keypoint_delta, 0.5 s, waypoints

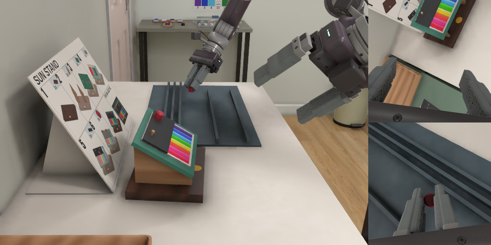R 28 380 1246, -49 71 -51, -72 -1 69, 18. L 154 190 574, -67 66 35, 74 64 20, 94. Base. Camera 443, 0 38 92, 100 -1 0

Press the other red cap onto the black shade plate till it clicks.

R498490491488499510513499484 L500500500499500501499500501 B500500500
